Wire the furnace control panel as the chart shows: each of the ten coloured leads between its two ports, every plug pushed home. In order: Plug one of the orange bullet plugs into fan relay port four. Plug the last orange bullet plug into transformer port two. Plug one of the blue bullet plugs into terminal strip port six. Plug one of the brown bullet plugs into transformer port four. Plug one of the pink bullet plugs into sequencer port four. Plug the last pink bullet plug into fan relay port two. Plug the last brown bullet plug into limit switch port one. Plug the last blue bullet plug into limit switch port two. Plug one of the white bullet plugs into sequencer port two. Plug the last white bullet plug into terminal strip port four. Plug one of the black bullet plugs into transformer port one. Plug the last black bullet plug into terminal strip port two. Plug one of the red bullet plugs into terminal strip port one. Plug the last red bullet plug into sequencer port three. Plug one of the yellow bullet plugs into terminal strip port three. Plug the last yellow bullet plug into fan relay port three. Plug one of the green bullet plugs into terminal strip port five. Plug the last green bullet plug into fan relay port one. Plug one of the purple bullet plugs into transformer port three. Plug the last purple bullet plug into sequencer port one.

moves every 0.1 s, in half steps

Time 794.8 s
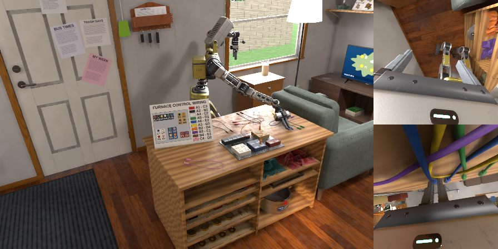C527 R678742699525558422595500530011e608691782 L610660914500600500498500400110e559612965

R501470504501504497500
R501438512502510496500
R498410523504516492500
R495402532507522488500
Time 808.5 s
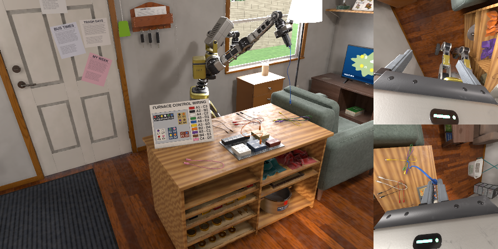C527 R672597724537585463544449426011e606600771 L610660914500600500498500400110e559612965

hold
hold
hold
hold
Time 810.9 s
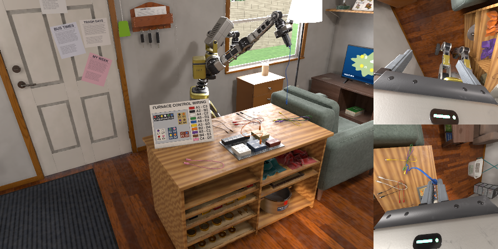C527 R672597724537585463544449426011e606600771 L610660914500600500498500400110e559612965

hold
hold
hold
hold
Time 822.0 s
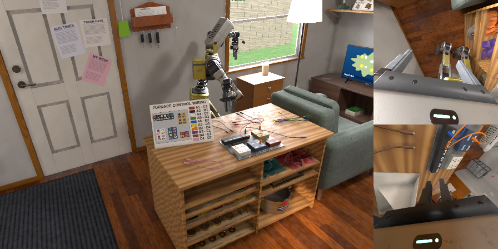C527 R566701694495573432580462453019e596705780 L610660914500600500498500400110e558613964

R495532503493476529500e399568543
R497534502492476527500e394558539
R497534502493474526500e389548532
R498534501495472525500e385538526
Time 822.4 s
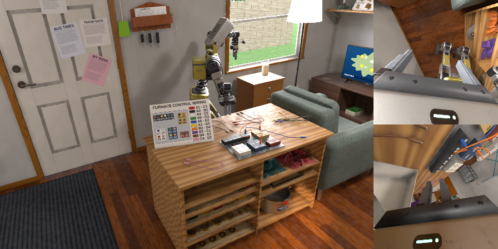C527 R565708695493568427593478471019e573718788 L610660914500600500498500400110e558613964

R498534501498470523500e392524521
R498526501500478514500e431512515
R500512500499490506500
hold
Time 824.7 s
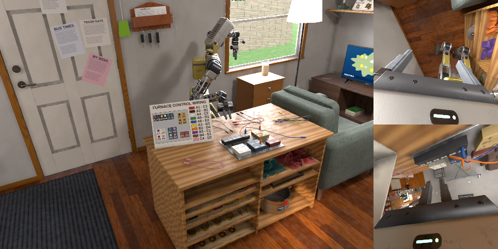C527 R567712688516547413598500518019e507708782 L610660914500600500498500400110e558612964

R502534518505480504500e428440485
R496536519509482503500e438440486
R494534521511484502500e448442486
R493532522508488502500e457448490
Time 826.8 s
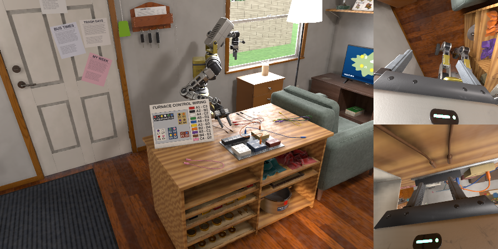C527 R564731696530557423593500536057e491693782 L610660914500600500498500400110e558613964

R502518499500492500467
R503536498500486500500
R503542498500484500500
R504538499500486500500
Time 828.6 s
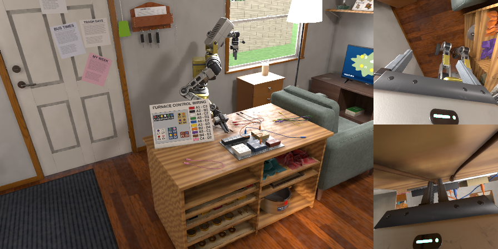C527 R565742695538557427589500547011e491692780 L610660914500600500498500400110e558613964

R502436499497516502500e506508508
R506418498496526501500e519522507
R508412497494534499500e534540501
R508408497498538497500e544548487
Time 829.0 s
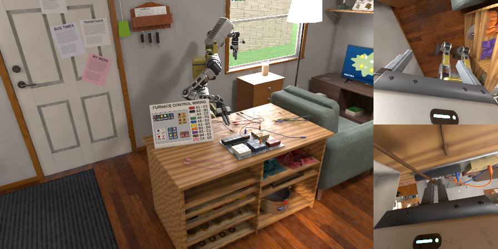C527 R566724695522555419596501527011e494697781 L610660914500600500498500400110e558612964

R508408494499538491500e551546469
R510408493503536486500e557542448
R514412493508532483500e566538430
R523418492515528478500
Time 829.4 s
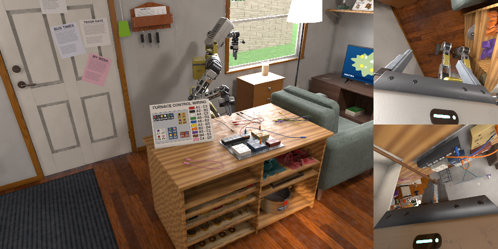C527 R569704694508557418599490502010e507706771 L610660914500600500498500400110e558613964

R531426489518526476500
R541442485520522475500
R548458482521516474500
R552474480525514472500
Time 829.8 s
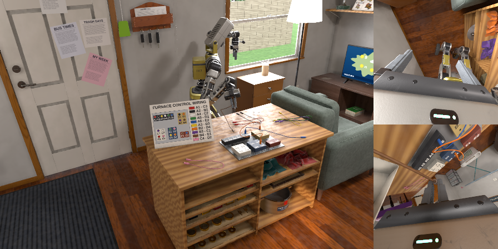C527 R578693691508568427595472485010e526708752 L610660914500600500498500400110e558613964

R553488479526512473500
R556496480527510475500
R556498480528508477500
R553500482529508476500e536472457
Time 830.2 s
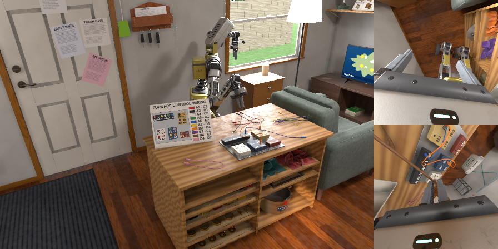C527 R590692686517580442587460470010e543706743 L610660914500600500498500400110e558612964

R551500483531508477500e515462454
R550500481532508479500e517462457
R550500481532508479500e530468466
R550500481533508481500e530470469
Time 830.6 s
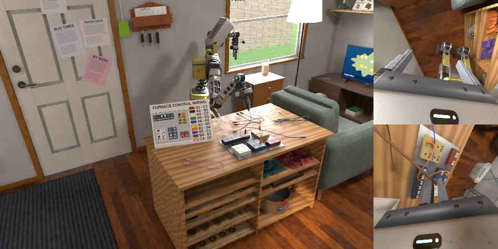C527 R601692683526588461578457454010e548698733 L610660914500600500498500400110e558613964

R549498484533508481500e520464468
R548498482532508483500e510458467
R547500484532510483500e505454468
R547502484533510485500e503454469
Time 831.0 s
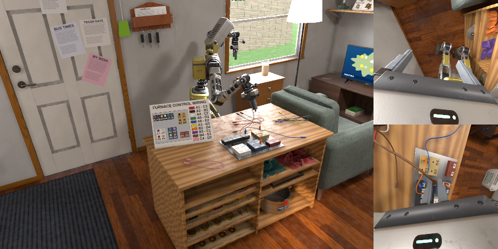C527 R612692679535592482569462439010e551689726 L610660914500600500498500400110e558612964

R548504482533510485500e503452469
R547510484534512487500e504452473
R544516483534514487500e513460480
R538526485533516488500
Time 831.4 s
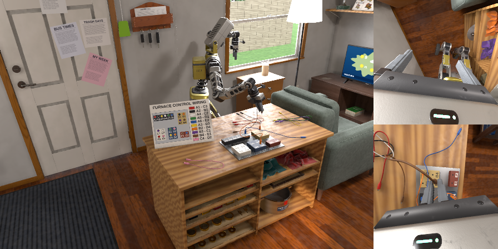C527 R621694675542591502559474424010e553679720 L610660914500600500498500400110e558612964

R531536489534516490500
R523546492532516491500
R516552495531518492500
R511558498532520493500
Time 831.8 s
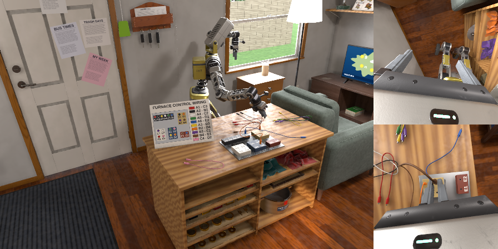C527 R626705674549585518548491413010e558678720 L610660914500600500498500400110e558613964

R506562498530520495500
R503576498517512496500
R502588499504504499500
R500574500
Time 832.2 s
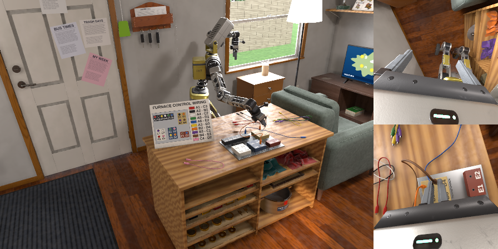C527 R627721674552582524541500409010e561682723 L610660914500600500498500400110e558613964

R500548500
R500528500
R500518500
hold
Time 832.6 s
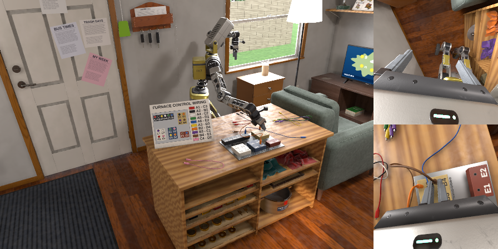C527 R627727674552582523541500409010e562683724 L610660914500600500498500400110e558613964

R499502498
hold
R500500500
hold
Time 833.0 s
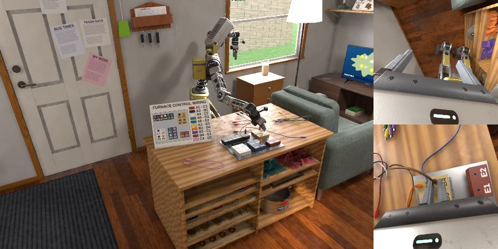C527 R627727674552582523541500409010e562683724 L610660914500600500498500400110e558613964

hold
hold
R500506500
R500512500
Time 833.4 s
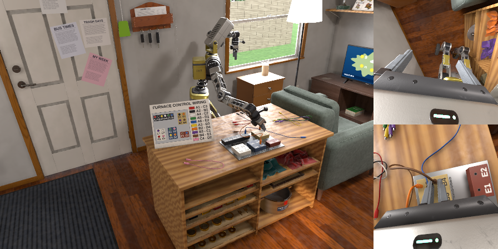C527 R627728674552582523541500409010e562684724 L610660914500600500498500400110e558613964

R500514500
R500514500
R500518500
R501522502
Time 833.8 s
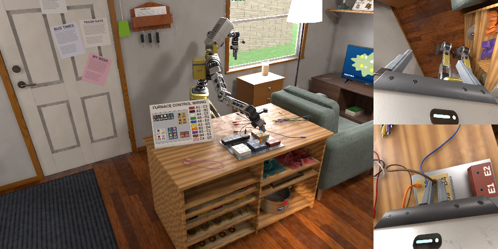C527 R626731674553582523541500409010e563684724 L610660914500600500498500400110e558612964

R501528502
R501534502
R501530502
hold
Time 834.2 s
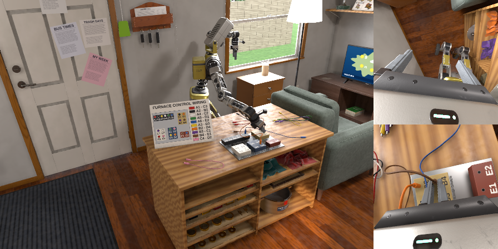C527 R626732674554581523541499409010e563684724 L609660915500600500498500400110e558612964

R501518502
R501510502
R501508502
hold
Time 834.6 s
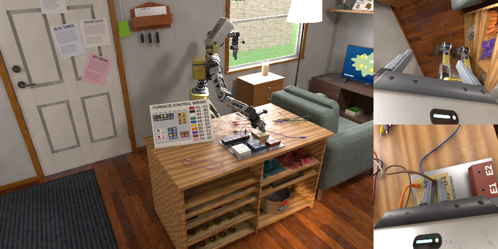C527 R626732674553582523541500409010e563684724 L610660914500600500498500400110e558613964

hold
R500502500500500500500
hold
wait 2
R500502500500500500514 L507526486500514500500
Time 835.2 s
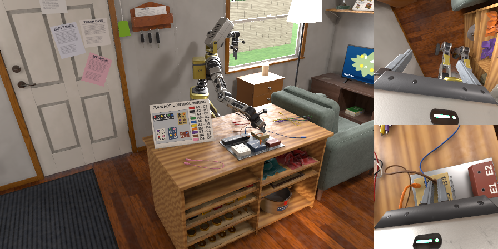C527 R626732674553582523541499409010e563684724 L610660914500600500498500400110e558613964

R499496498500500500509 L513554470500528500500
R492466496 L516568463500534500500
R480430492 L518568462500536500500
R475408490501500502500 L517570460499536498500
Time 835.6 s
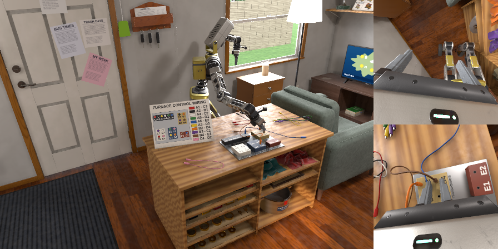C527 R624725673553582523541499409019e560683723 L613673907499600501475500403110e567610961

R475400490 L518572459499536498500
R479396494497492499500 L518570459499538498500
R489396502494482499500 L518570459500538500500
R509404518492472498500 L520570461500538500500
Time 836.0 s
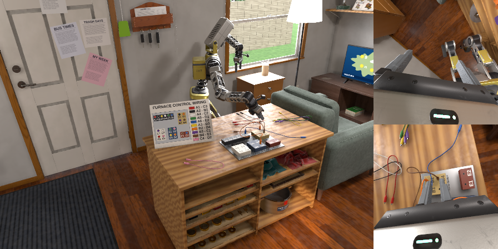C527 R620703672551582525546498411019e558676719 L617688899499600501450501413110e581607954

R528418535491466497500 L520570461499536498500
R544438552489464498500e508470490 L518568462497534499500e568532472
R554456563488464496500e502474492 L516562466497532499500e561540479
R560472568487466494500e504480495 L510538479499520498500e536526486
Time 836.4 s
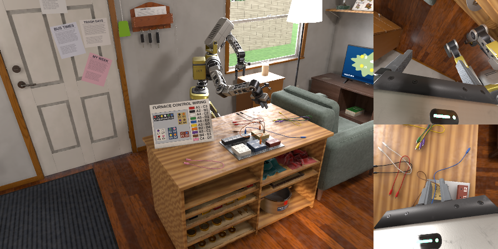C527 R629689682546584530567489427019e560668717 L621703891499600500429500429110e595612947

R560478568487466494500 L504512492e513508494
R560482568486466493500 Le500502500
R559482567485466491500
R557484565485466491500
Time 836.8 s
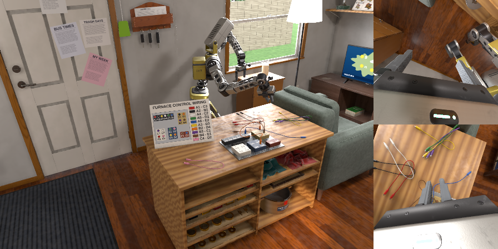C527 R641684697542585531583479448019e564667717 L621705890500600500427500431110e597613947

R556482563483468492500
R556482563483468492500
R555482562483468492500
R554482560480470492500
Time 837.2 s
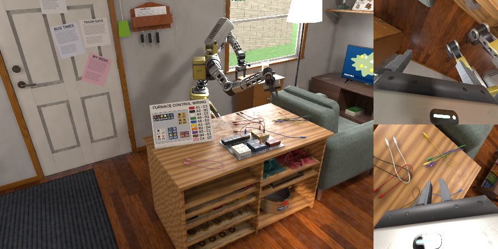C527 R652681709539587530590470470019e574667720 L621705890500600500427500431110e597613947

R552482561479470490500
R551484560479470490500
R553484558480470492500
R550484558479472490500
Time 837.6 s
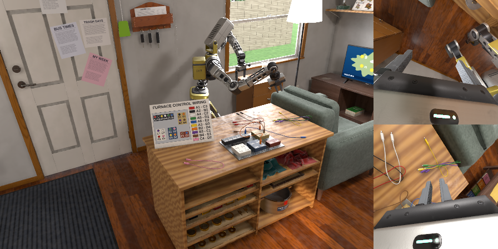C527 R663677722538589525592461496019e584667724 L621705890500600500427500431110e597613947

R550484558479472490500
R549484556477472491500
R552484557476474489500
R550484558476474489500
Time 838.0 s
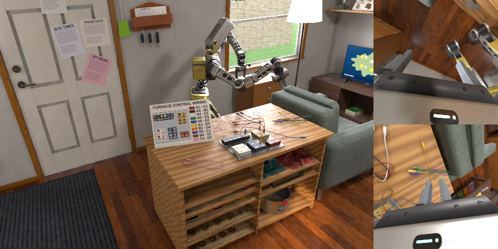C527 R674674735540590519587457523019e594665730 L621705890500600500427500431110e597613947

R549484556475474490500
R548484555473474489500
R548484555473476489500
R549484556473476489500
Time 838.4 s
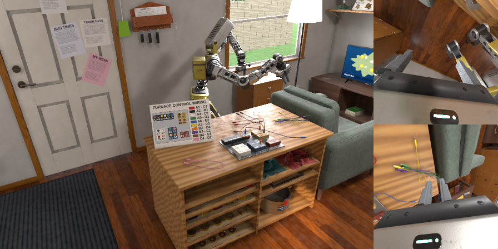C527 R685670748545589508575457550019e602663737 L621705890500600500427500431110e597613947

R549484556472478490524
R548484555472478490500
R546484556472478490500
R546484556472480490500
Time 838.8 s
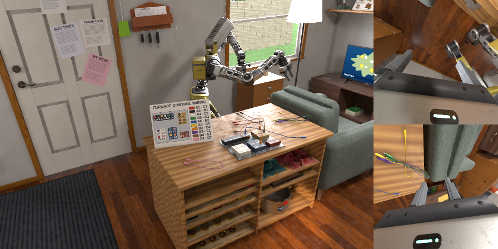C527 R696666761551586498562465570043e610659745 L621705890500600500427500431110e597613947

R548484555469480489500
R548484555469480489500
R548484555469482489500
R548484555467484490500
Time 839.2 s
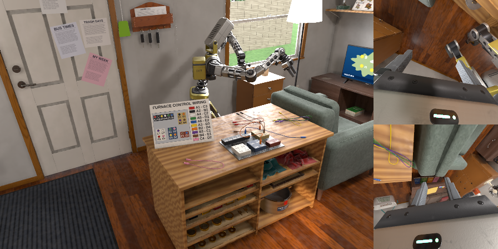C527 R705663771557581488550477583043e616655755 L621705890500600500427500431110e597613947

R548484555467484490500
R546484556467484490500
R543486551470486491500
R526490533481492493500
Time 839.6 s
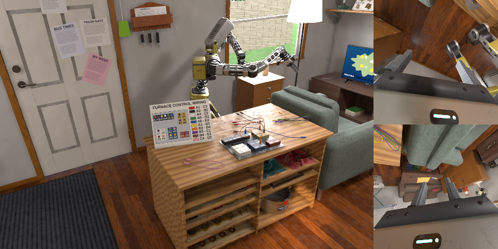C527 R715660783565572476539496592043e621650768 L621705890500600500427500431110e597613947

R509496511
hold
R499502498500500500500
B500500501
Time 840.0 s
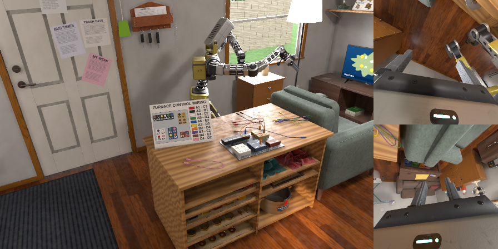C527 R717659786567570474537500593043e622649769 L621705890500600500427500431110e597613947

R500500500 B500500508
B500500522
B500500537
R501500504 B500500551
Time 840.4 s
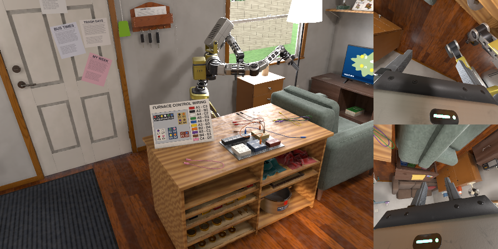C527 R720659797568570478531500595043e626649774 L618705894500600500432500427110e590613950

R501500504 L498500501 B500500561
B500500568
L499500503 B500500571
B500500570
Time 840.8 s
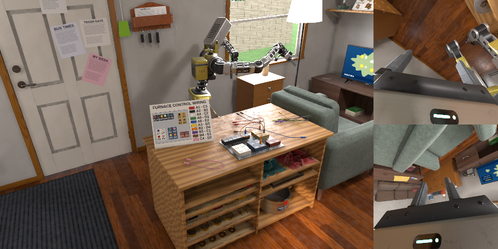C527 R726659834571570492512500599043e638649794 L606705910500600500447500415110e568613959

R500500500 L500500500 B500500566
B500500557
B500500546
B500500532
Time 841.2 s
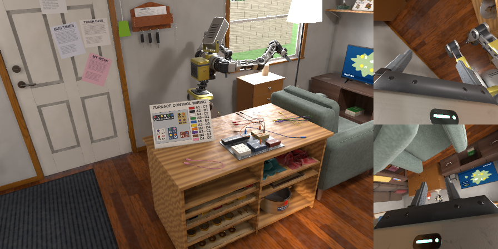C527 R725659867572570504494500600043e645649812 L594705921500600500463500407110e547613962

R501500497 L502500499 B500500517
R501500494 L503500498 B498500504
B494500499
B488500499
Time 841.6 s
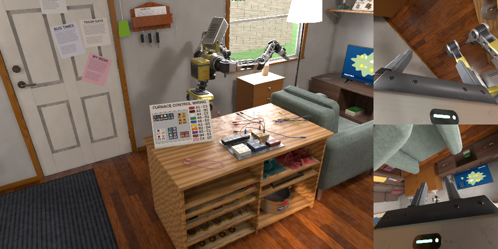C527 R723659871571570506491500600043e645649814 L591705921500600500466500406110e544613962

B481500501
B474500501
B468500501
B463500501
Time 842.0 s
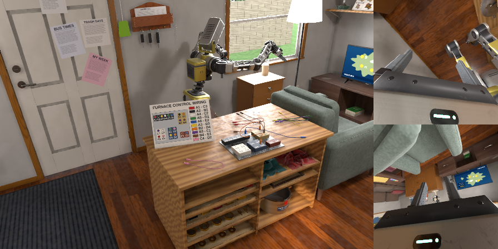C527 R714659867571570506491500600043e636649810 L581705917500600500466500406110e534613957

B457500501
B452500501
B448500501
B444500501
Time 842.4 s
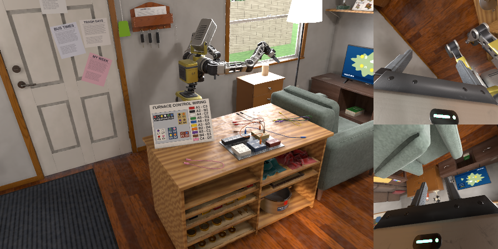C527 R695659859571570507491500600043e618649801 L563705908500600500466500406110e516613948

B439500502
B436500502
B433500501
B431500501
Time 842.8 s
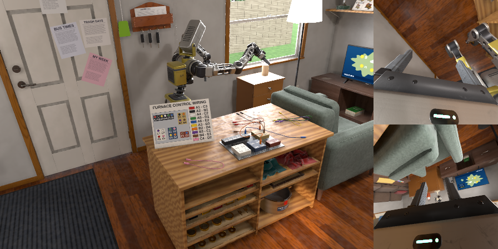C527 R671659848571570507490500600043e593649790 L538705897500600500467500406110e490613936

B429500502
B427499502
B426500501
B427500501
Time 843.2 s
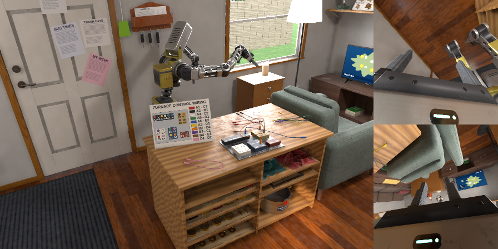C527 R642659835571570507490500599043e565649776 L509705883500600500467500406110e461613922

B427500502
B428500502
B429500501
B431500501
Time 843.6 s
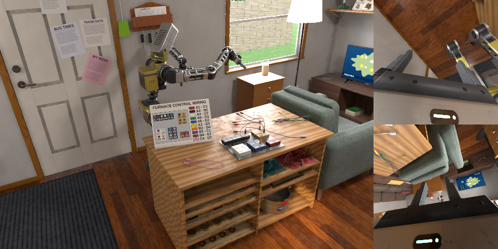C527 R614659821571570508489500599043e537649763 L481705869500600500467500405110e433613908

B434500502
B437500502
B441500501
B445500501
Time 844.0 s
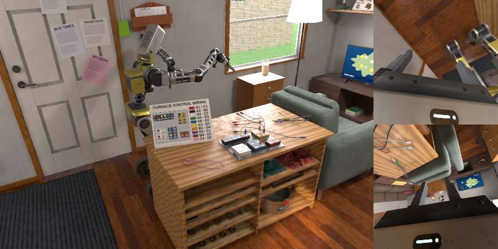C527 R589659810571570508489500599043e513649751 L456705857500600500468500405110e408613896

B449500501
B454500501
B459500501
B465499501
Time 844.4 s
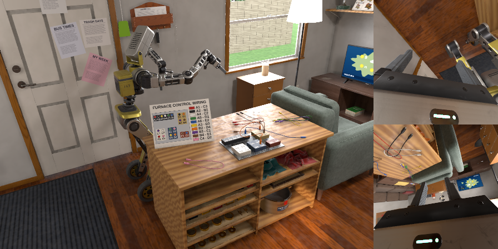C527 R571659801571570508489500599043e495649742 L437705848500600500468500405110e389613887

B470499501
B476500500
B483501500
B489500500
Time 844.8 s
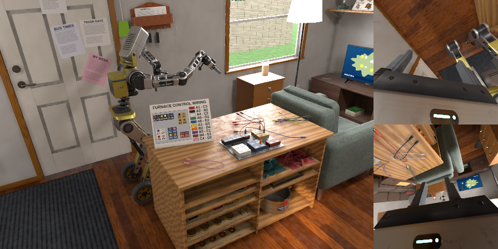C527 R561659796571570508488500599043e485649737 L428704843500600500468500405110e379613882

hold
B498500503
B496500509
B491500516
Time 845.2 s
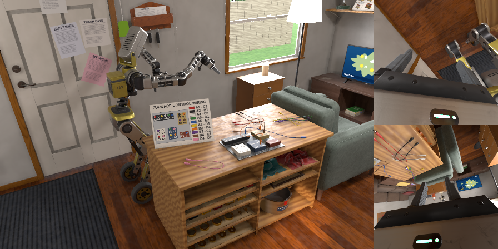C527 R560659798571570509487500599043e484649737 L425705843500600500469500405110e377613881

B487500522
R498498501 L497500499 B483500528
B480499535
B477499541
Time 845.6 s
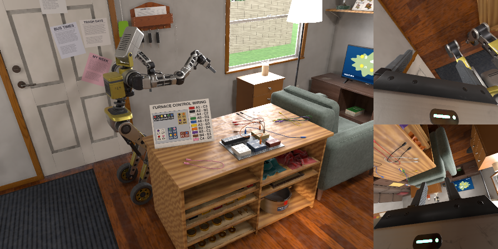C527 R550659810570570515479500598043e479649743 L412705843500600500477500403110e361613877

R498498501 B474499547
B471499552
L498500501 B468498557
B465498562
